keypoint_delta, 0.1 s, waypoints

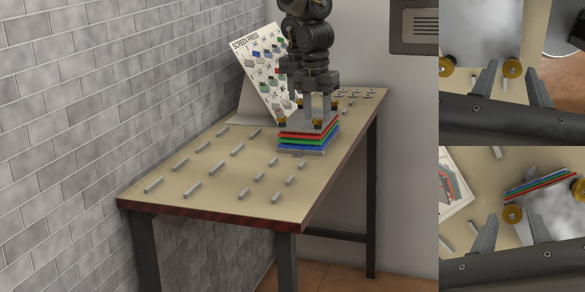R 201 459 1614, 0 100 0, 84 0 -55, 42. L 220 460 1418, 0 100 0, 80 0 -59, 42. Base. Camera 569, -3 35 94, 100 9 0

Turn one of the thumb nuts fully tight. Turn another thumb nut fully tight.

R500478499491500460510500542 L500478499513500539488500463 B500500500
